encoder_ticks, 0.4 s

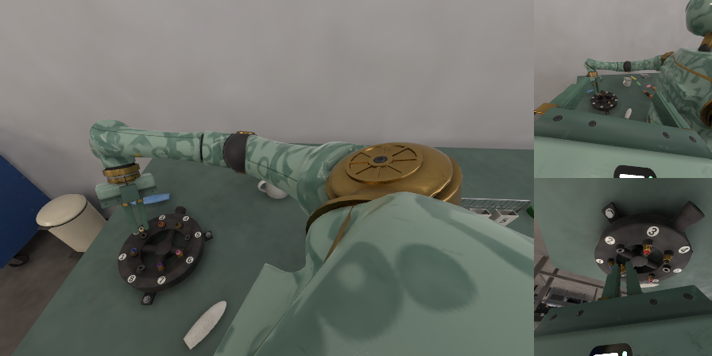R joints 70 28 -59 68 135 -127 -77, 517 -169 89, -33 35 -88, -41 -89 -20, 11. L joints 21 48 30 129 -72 94 -63, 314 241 408, 10 -99 -7, -99 -10 -12, 110. Torso joints 338. Base. Head -61 44. Camera 106 -72 528, 35 -63 -69, -87 -48 0
2847,2372,1382,2822,3583,606,1174,11,2284,2595,2389,3514,1232,3117,1333,110,338,0,0,2048,1354,2549

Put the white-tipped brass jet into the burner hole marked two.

2832,2347,1392,2776,3531,620,1127,0,2284,2595,2389,3514,1232,3117,1333,110,338,0,0,2048,1354,2548
